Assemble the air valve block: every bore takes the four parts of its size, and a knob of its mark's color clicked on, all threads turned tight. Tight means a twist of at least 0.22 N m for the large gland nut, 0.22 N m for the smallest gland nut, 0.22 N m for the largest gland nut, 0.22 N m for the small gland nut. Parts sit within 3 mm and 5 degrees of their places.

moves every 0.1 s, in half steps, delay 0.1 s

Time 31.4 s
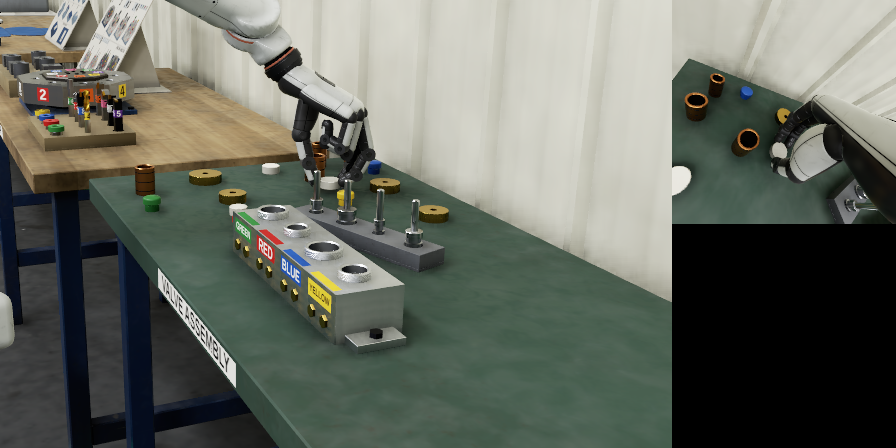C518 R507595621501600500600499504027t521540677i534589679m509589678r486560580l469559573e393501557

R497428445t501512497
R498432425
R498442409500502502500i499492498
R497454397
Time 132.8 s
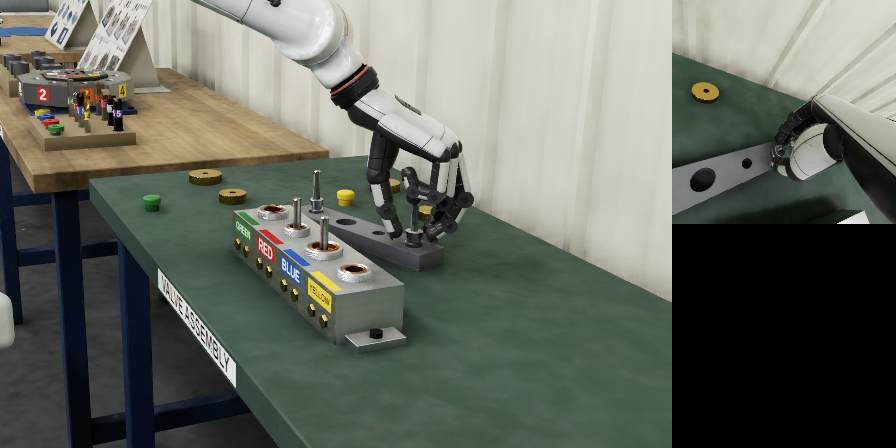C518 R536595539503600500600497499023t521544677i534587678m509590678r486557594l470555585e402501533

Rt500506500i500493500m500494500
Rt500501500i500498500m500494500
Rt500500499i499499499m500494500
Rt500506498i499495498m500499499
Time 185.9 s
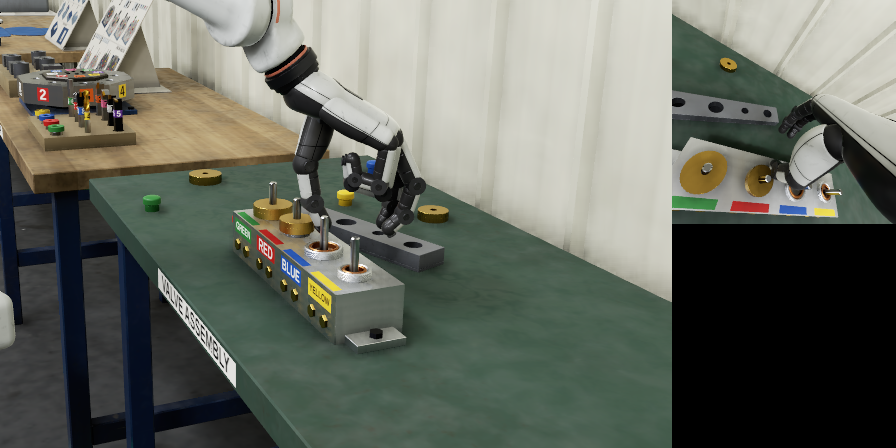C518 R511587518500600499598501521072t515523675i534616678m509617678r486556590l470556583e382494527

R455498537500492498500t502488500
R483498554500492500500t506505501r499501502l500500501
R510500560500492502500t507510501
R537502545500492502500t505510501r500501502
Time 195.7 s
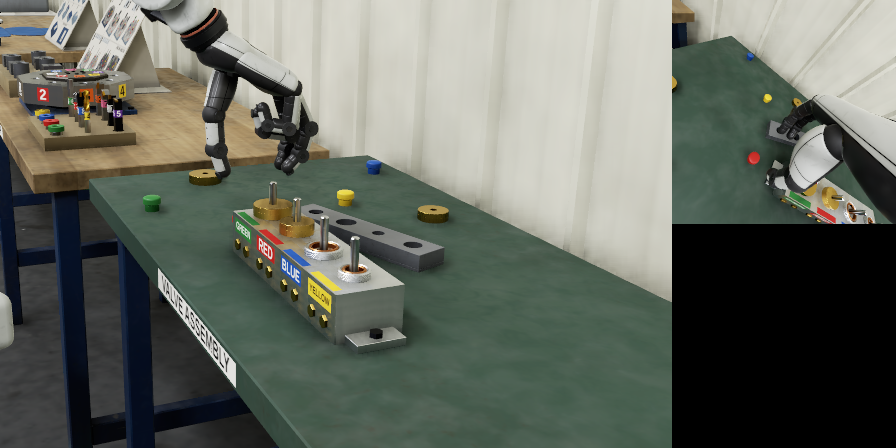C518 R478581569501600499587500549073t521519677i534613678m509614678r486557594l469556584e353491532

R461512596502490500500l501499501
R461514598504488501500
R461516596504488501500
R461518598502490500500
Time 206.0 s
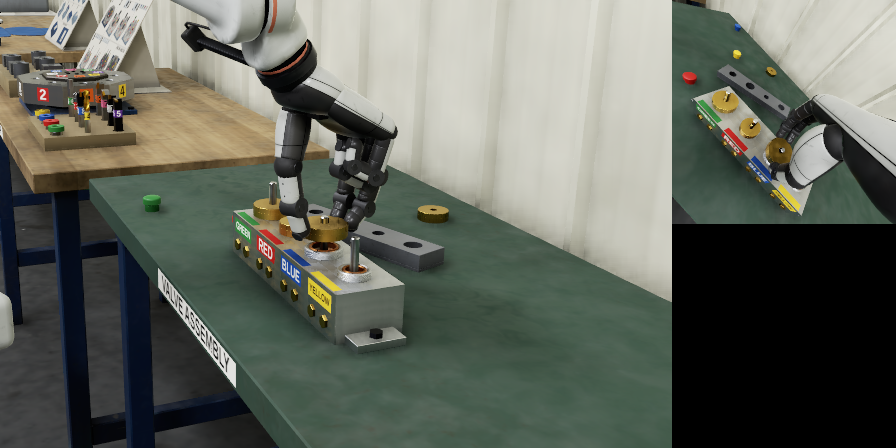C518 R506582504500600500573500568048t521531676i534600678m509600678r486561579l469560572e392498518

R498510500
R498508502
R498508502
R498508502
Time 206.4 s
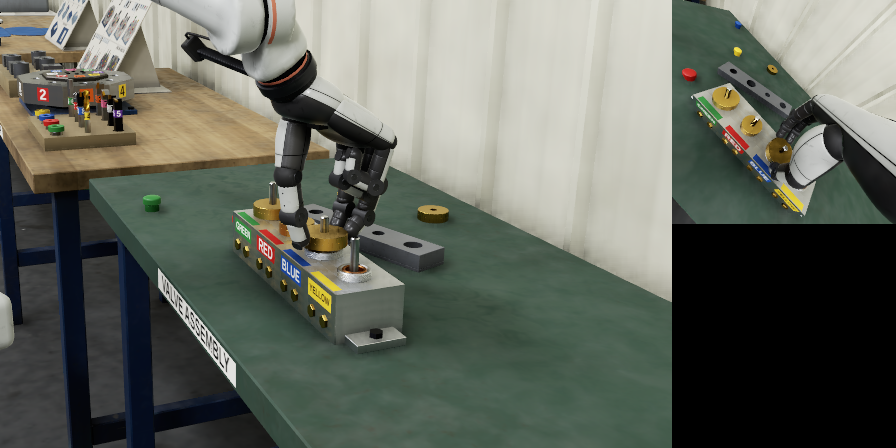C518 R506585503500600500573500568048t521531676i534600678m509600678r486561579l469560572e393499518

R498508502
R498508502
R498508502
R498496502
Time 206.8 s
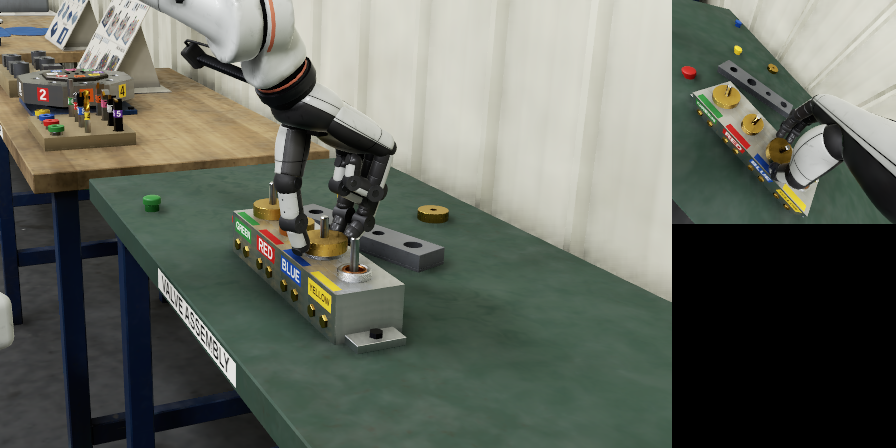C518 R506586503500600500573500568048t521530676i534599678m509599678r486561579l469560572e393499517

R498496502
hold
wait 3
R498498502500532500500t502516497i499492498m500494498
R498498502500564500500
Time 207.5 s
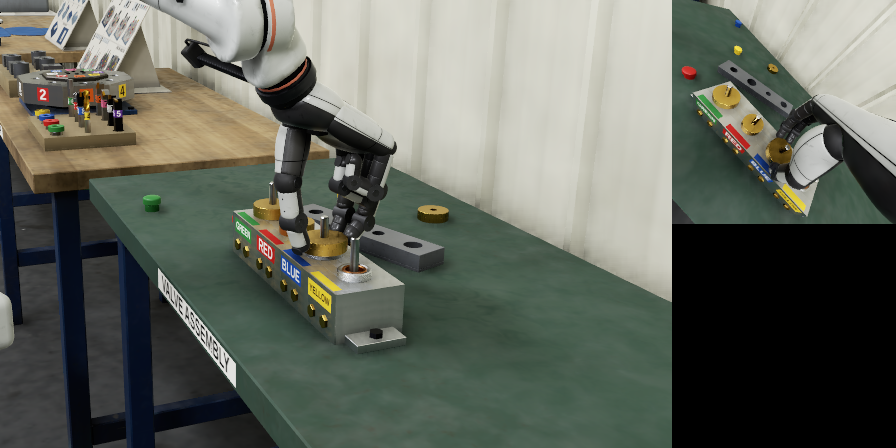C518 R506586503500600500575500566048t521530676i534599678m509599678r486561579l469560572e391498519

R498498502500570500500
R498498502498560500500
R496498501498554500500
R496498503498538498500
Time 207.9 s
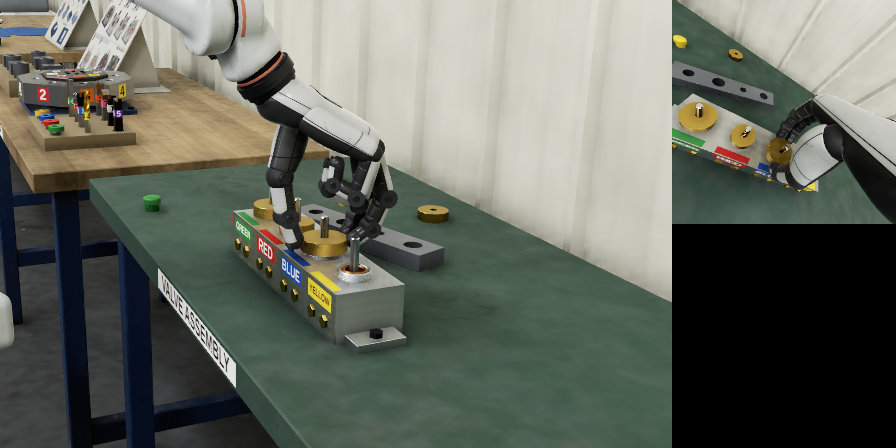C518 R506586503499600501597501523048t520531676i534599678m509600678r486561579l469560572e381494525

R498498504498518498500
Rt504515497m499492498
hold
Rm500493498
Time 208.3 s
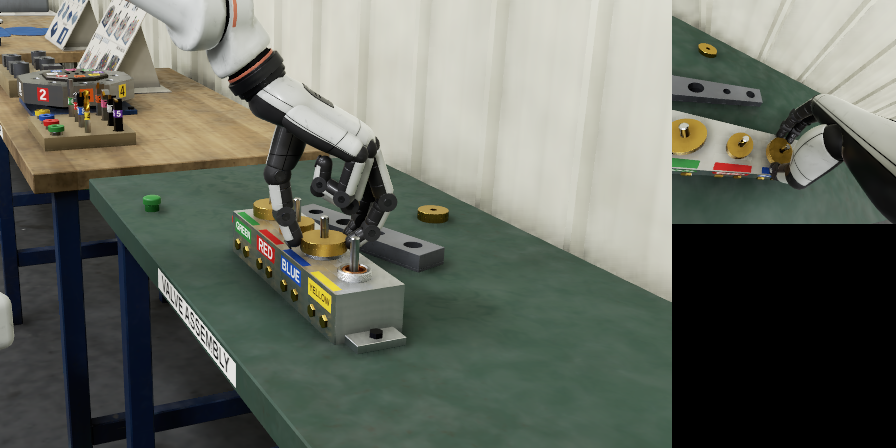C518 R506586503500600501599500510048t521531676i534600678m508600678r486561579l469560572e379493526

R500498502498500502500t501507499i500496499m500497499
R504498501t499500500i501500500m501500500
R509500511498498502500t499499500i500501500m500501500
R514500530498494500500t499499500i500502500m500503500
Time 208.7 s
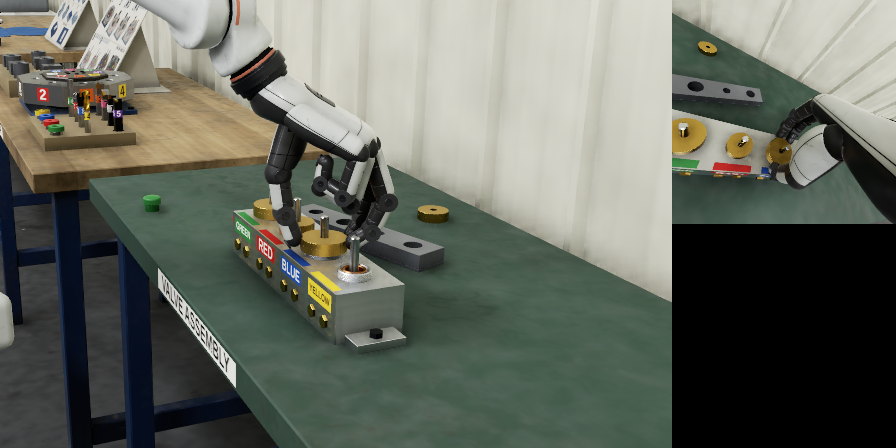C518 R507586503499600500599501510050t521528677i534599678m509600678r486561579l469560572e380493526

R533502543500492500500t500501500i499503500m500504500
R555504545500494500500t501502499i500504500m500504500
R572508523500494498500t500501499i500510500m500509500r500499502l500499502
R578510490498492498500t497498499i500513500m500512500r500497508l501497508
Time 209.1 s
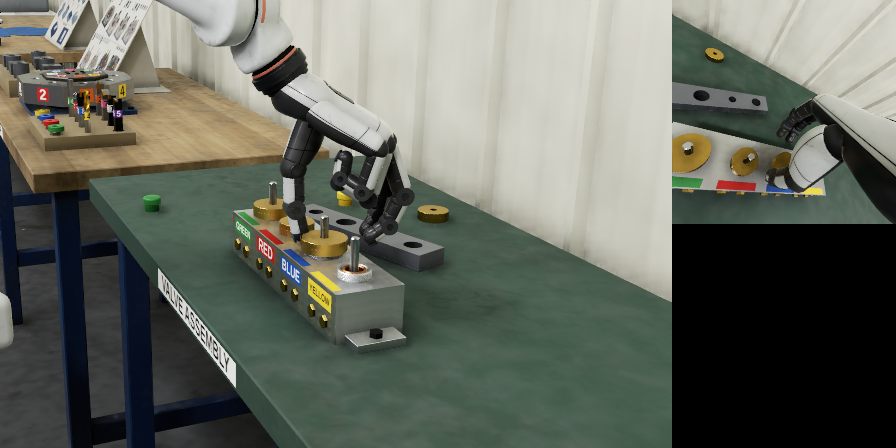C518 R515586512498600500599502515064t524519677i534604678m509605678r486561579l469560572e389496525

R557508453498490498500m500510500r500498506l501498505
R525502429501490496500t488496500r500498510l501498507
R483502429501490496500t485490500l501499506
R446504449500490498500t485482500r500500506l501499505
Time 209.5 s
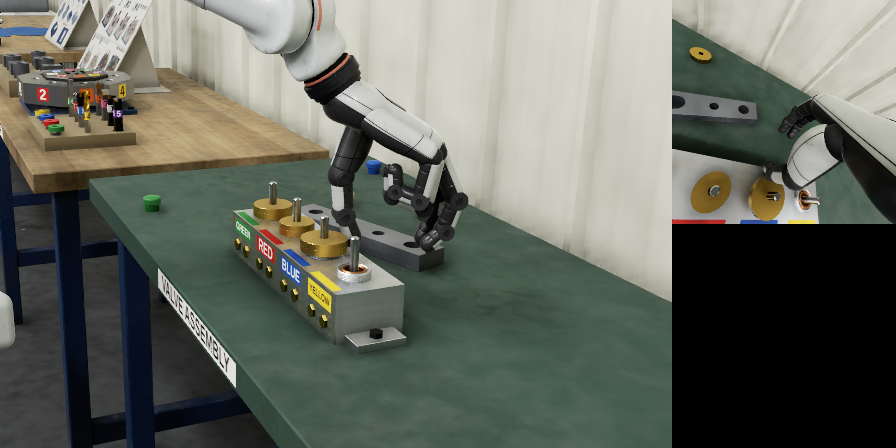C518 R524587501499600499598502520065t519530675i534616678m509616678r486557591l469556582e397500520

R429502491500492498500t495479500
R431498531500492498500t501485500r500500501l500500501
R458498559500492498500t504493500
R491500573500492500500t505498501
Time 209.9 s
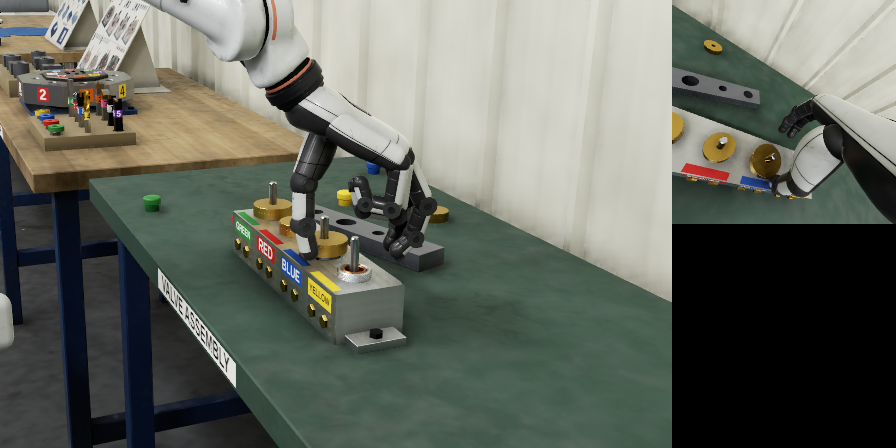C518 R512587503500600499597500525087t514508675i534616678m509616678r486557594l470556584e387495523

R528502564500492502500t505503501
R557502542500494502500t506507501
R568502503500494500500t502512501
R561502464500492498500t496515501
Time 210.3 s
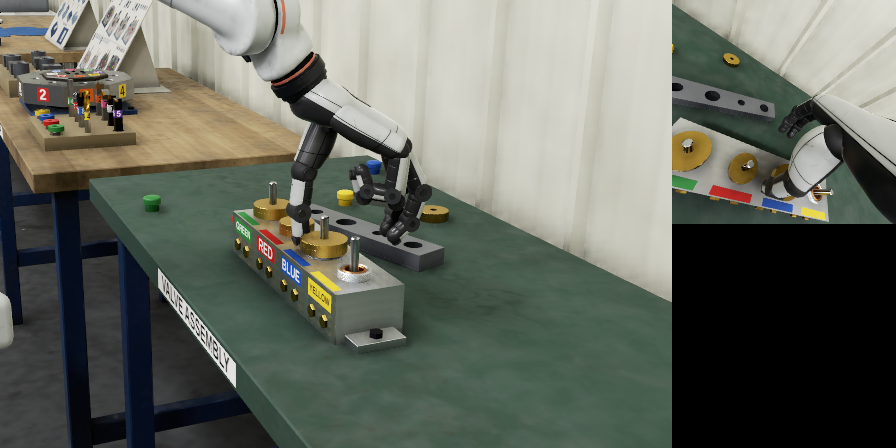C518 R519588515499600499596501530091t528503676i534616678m509616678r486557594l469556584e394498524

R530500437500490498500t490512500
R494498425500488498500t487504500
R455498442500490498500t487493500
R427500472500492498500t493486500
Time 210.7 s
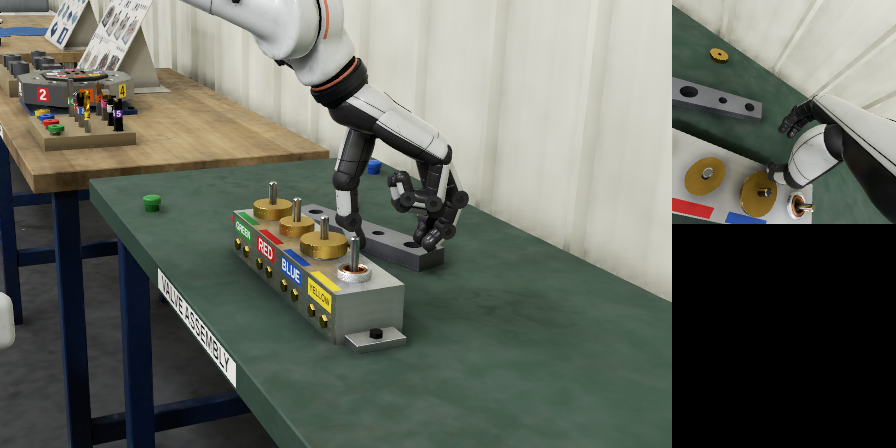C518 R524587503499600499594502535065t521530676i534616678m509616678r486557594l469556584e398501519

R426500515500492498500t499485500
R441500551500492500500t506488501
R477500572500492502500t509495501
R517500575502494502500t510502501
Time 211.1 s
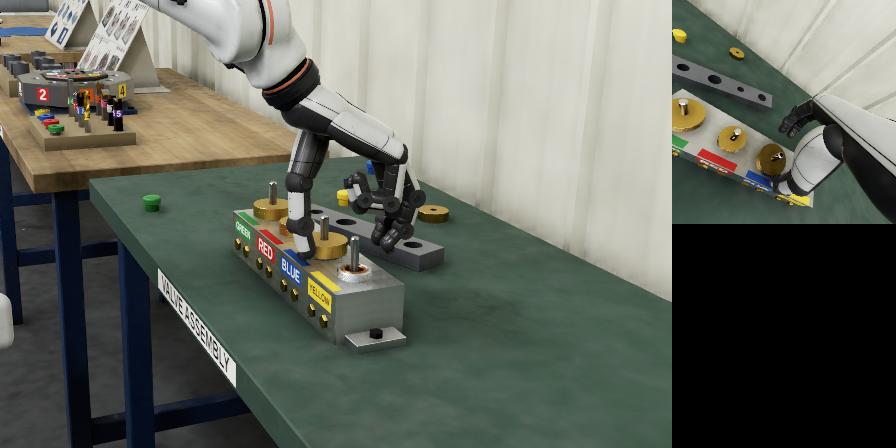C518 R511587509500600498591500541089t515506676i534616678m509616678r486557594l469556584e388496523

R548502551502494500500t508508501
R566502517500492500500t503513501
R563502478500492500500t497513500
R543500445500492498500t491509500
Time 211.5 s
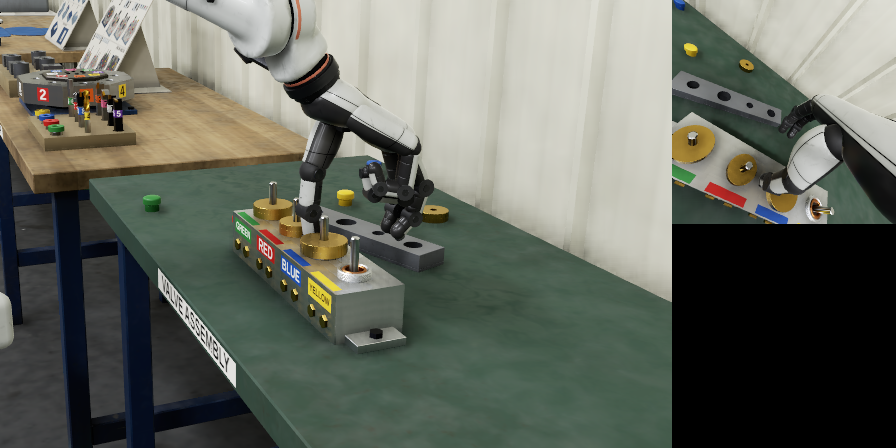C518 R521588516499600499590502545081t533513677i534616678m509616678r486557594l469556584e398500522

R505500428501490496500t488502500
R466500433501490496500t488494500
R436500462500492498500t493487500
R420500498502494500500t499484500
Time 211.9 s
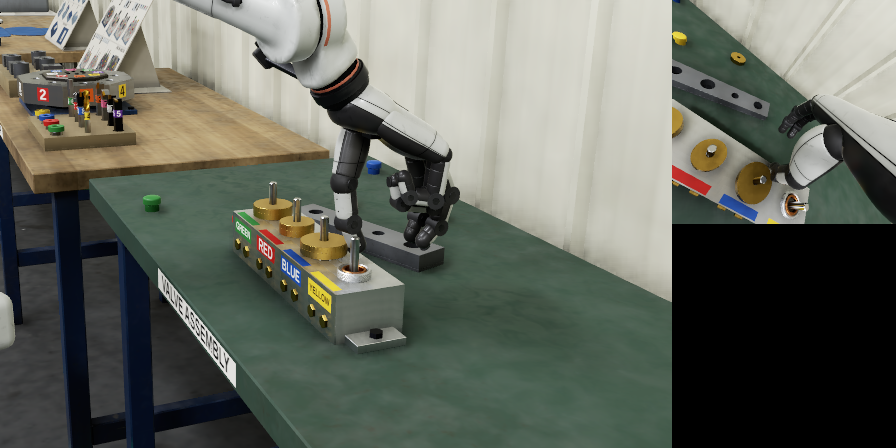C518 R521587503500600498587501550067t516527676i534616678m509616678r486557594l469556584e398501518

R433498538502494500500t505487501
R461498570500494500500t510494501
R500500575500492502500t510500501
R538502563500492502500t508506501
